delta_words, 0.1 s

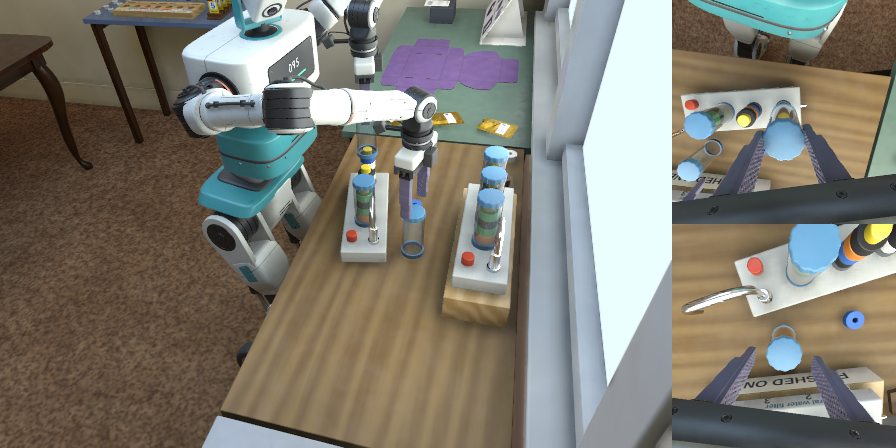R 130 783 958, 0 100 1, 52 0 86, 80. L 29 682 1212, 0 100 0, 2 0 100, 54. Base. Camera 946, -5 66 75, 100 7 0

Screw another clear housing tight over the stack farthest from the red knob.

L down 39 near 1 tipaway 0 close 10 B500500500
